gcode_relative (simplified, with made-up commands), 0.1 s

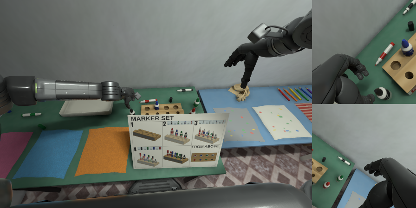R 395 -313 409, 0 0 -100, 100 0 0, 96, tips 15 -12 123, 21 106 124, 4 106 125, -13 107 122, -28 104 102. L 499 108 149, 0 0 -100, -97 24 0, 39, tips 15 -19 125, 23 -74 125, 6 -73 125, -10 -40 66, -21 -40 59. Base. Head -4 52. Camera 67 -6 680, 61 -4 -79, -7 -100 0

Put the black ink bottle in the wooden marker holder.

T2 G91 G1 X-0.5 Y1.2 Z0.0 A0.0 B0.0 C0.0 S38.6
